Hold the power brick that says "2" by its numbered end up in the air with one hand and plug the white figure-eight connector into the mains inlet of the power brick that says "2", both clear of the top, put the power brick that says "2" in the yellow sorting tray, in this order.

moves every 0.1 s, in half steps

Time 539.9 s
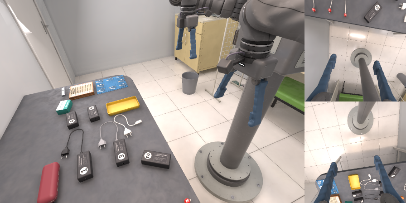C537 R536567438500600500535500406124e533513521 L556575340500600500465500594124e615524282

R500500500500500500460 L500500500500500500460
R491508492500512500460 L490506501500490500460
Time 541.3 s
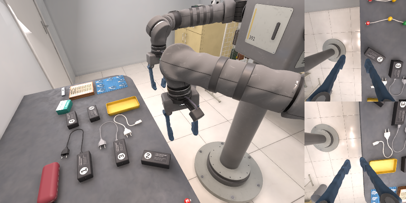C537 R498599410496600496406494466032e526540494 L517601339511599498403510477067e585539298

R392594414487634501500 L384578496483380499500
R396590419487628501500e516558392 L390574496483384499500
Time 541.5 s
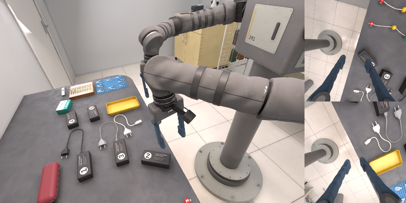C537 R490606403494600495400495501032e526546486 L508607339513599498416510447067e578542305

R402586423486622502500e519538392 L397572495483390499500
R409578431486612502500 L404566497483400499500
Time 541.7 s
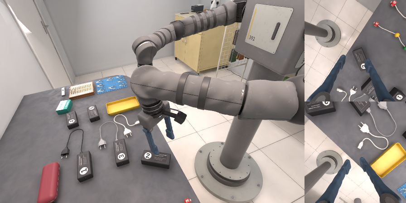C537 R483612397493600494406496533032e528549477 L500613338515599498435508425067e571545313

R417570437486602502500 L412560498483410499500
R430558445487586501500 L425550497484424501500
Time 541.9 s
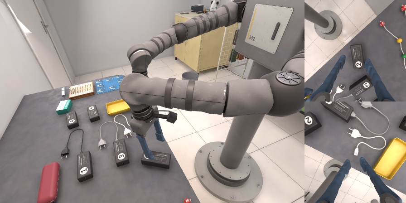C537 R476618393492599492418497557032e530551468 L493617338517599497455505411067e566548321

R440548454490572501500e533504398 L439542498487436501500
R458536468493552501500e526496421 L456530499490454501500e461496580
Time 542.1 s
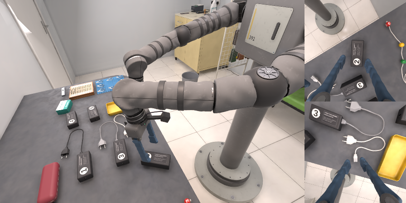C537 R472622389491599492430500571032e532552459 L489620338517598497470503405067e561549330

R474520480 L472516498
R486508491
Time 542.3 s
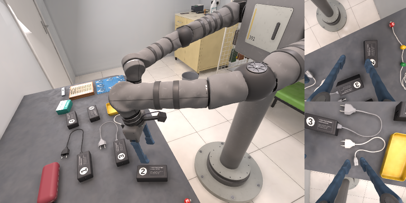C537 R470623388490599492436500577032e534551454 L487622338518598497477501403067e558548336

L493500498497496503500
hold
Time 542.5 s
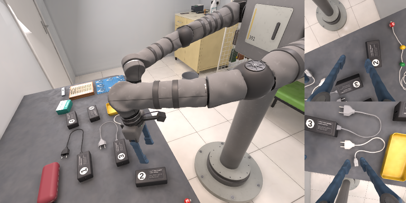C537 R470623388490599491437500578032e534551453 L486622338517598497478500402067e558548337

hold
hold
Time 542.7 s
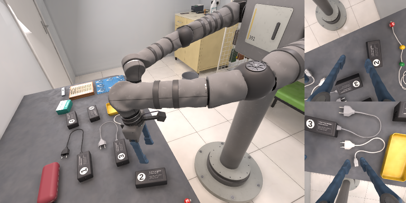C537 R470623388489599491437500578032e534551453 L486622338517598496479500402067e558548336

L499500496500498503500
L491500468500486508500
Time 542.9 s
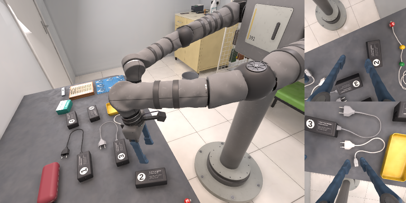C537 R470623388489599491437500577032e534551453 L486622338516599496479500402067e558548336

L483500435500472518500
L473502401500458527500
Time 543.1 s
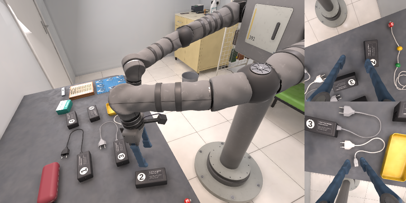C537 R470623388489599491437500577032e534551453 L485622333512599497486499401067e559548333

L469502383502450533500
L472504399503456530500
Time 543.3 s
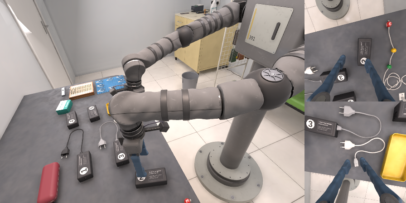C537 R470623388489599491437500577032e534551453 L482622324504600499500499400067e562549328

L480508427503468521500
L488520460501482513500
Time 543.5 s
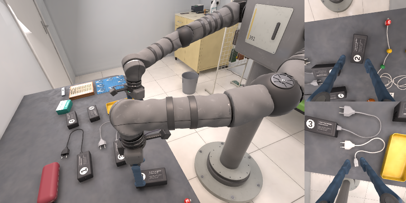C537 R470623388489599491437500577032e534551453 L481623318498600500508500400067e564550324

L496534480
L498548491
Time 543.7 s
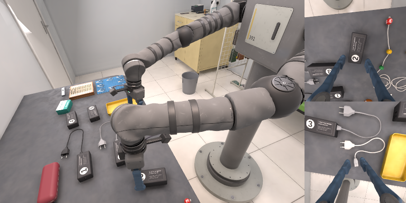C537 R470623388489599491437500577032e534551453 L480625317497600500511500401067e565551323

L499554499
L500550500
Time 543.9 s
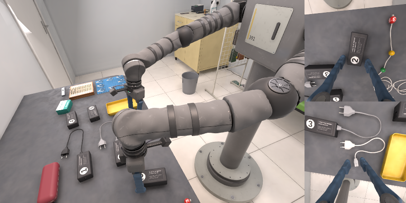C537 R470623387489599491437500577032e534551453 L480630317497600500511500401067e565553325

L500538500500500500460
L500522500500500500460
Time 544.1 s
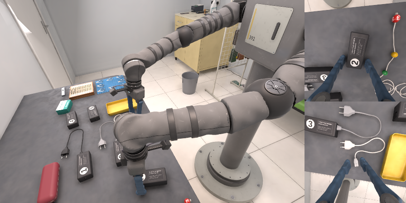C537 R470623387489599491437500577032e534551453 L480632316497600500511500401067e564555326

L499510501500500500460
hold
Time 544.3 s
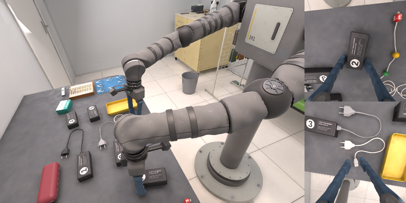C537 R470623388489599491437500577032e534551453 L480633317497600500511500401055e564555327

L500500500500500500460
L500500500500500500460
